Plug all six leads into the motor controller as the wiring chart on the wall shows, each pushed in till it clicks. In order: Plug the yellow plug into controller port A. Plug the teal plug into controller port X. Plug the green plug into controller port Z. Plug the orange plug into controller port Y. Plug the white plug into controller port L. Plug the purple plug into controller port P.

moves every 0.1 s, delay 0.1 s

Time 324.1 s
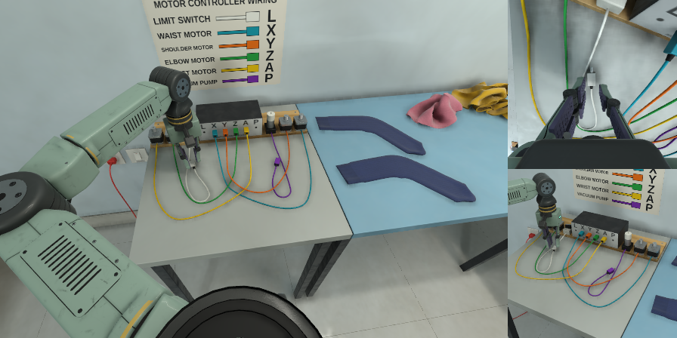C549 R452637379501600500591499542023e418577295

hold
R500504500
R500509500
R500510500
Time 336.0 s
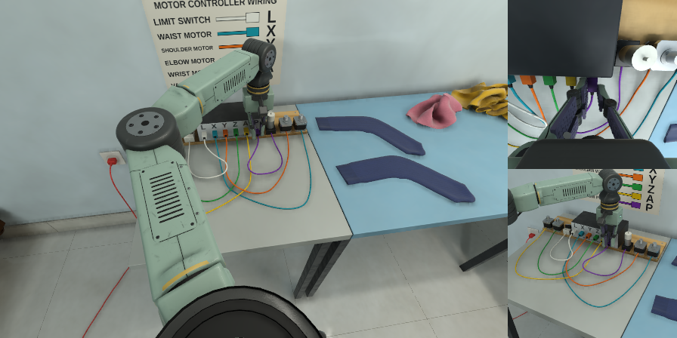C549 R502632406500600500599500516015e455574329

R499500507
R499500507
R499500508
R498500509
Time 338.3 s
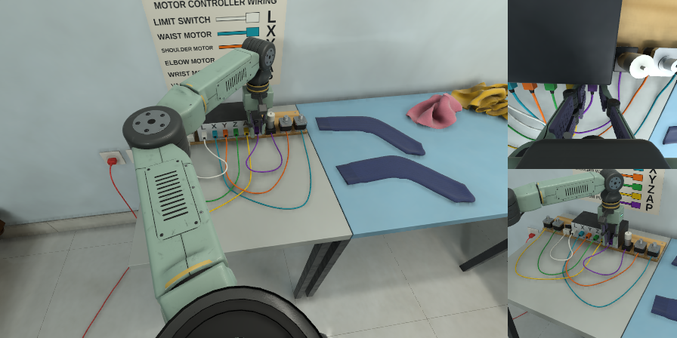C549 R502632408500600499599500516023e457574330

R498471488
R495463480500501500540
R492457473500501500540
R491460469500501500540
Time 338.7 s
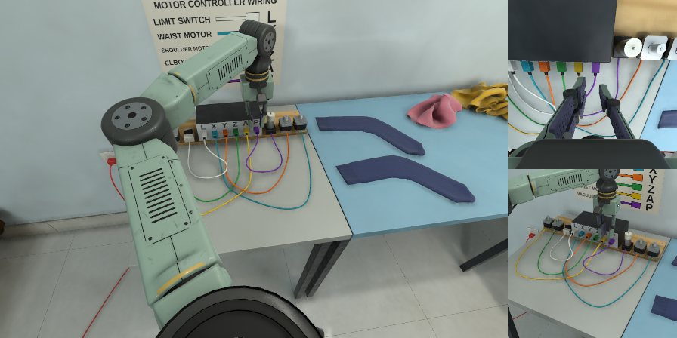C549 R501618402500600500599500515024e453568327

R490463467500501500540
R490468468499501500540e479488482
R491474472499501500540e483490484
R493481477499501500540e487486485
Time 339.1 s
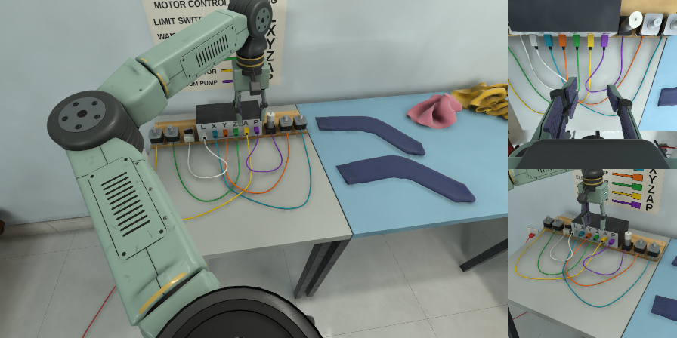C549 R497603388500600501599500514055e443560319

R495487484e492483488
R497492489e495486491
R498496495e498492495
hold
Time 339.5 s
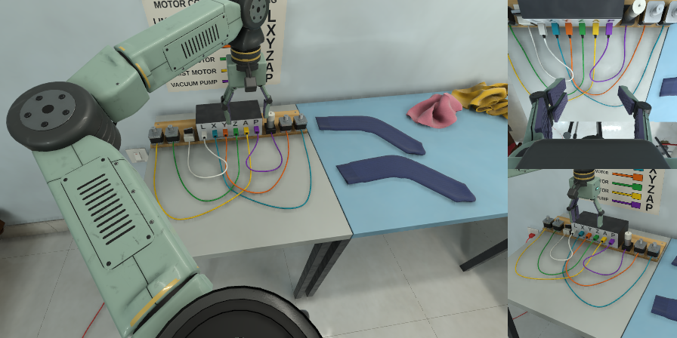C549 R495598382500600501599500513090e438554314

R500500500
hold
hold
hold
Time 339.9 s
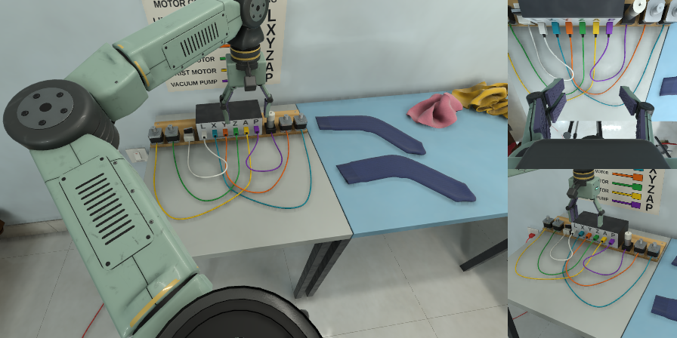C549 R495597382500600500599500513090e438553313

hold
hold
hold
hold
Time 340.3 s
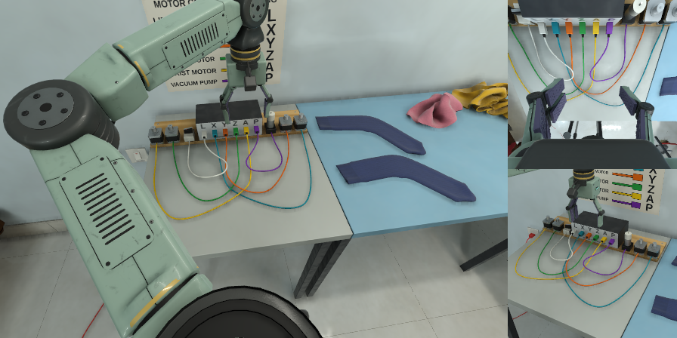C549 R495597382500600500599500513090e438553313

done
